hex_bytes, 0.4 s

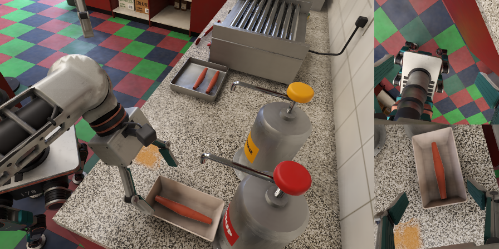R -29 465 243, 47 87 -18, -38 1 -93, 112. L -281 323 677, 0 100 0, 39 0 -92, 144. Camera 540, 5 74 67, 100 -6 0

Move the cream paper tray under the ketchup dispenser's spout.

6B563F46880080080039B800801800800800800000
